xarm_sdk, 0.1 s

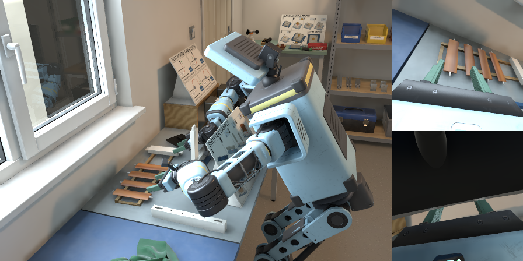R 597 -130 49, 86 7 -50, -7 100 0, 66. L 537 265 92, 87 -11 -47, -3 -99 16, 63. Base. Camera -80 1416 914, 32 -85 -42, -94 -34 -3
right.set_servo_cartesian([596.6, -129.5, 48.6, 179.8, 60.1, -175.9])
right.set_gripper_position(513)
left.set_servo_cartesian([537.3, 265.0, 91.8, 160.9, -59.8, 14.7])
left.set_gripper_position(490)
base.move(0.0, 0.0, 0.0)

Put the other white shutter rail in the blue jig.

right.set_servo_cartesian([598.1, -129.1, 47.6, 179.9, 60.1, -175.9])
left.set_servo_cartesian([537.4, 264.9, 92.1, 160.7, -59.8, 14.8])
base.move(-0.2, 0.1, 0.0)
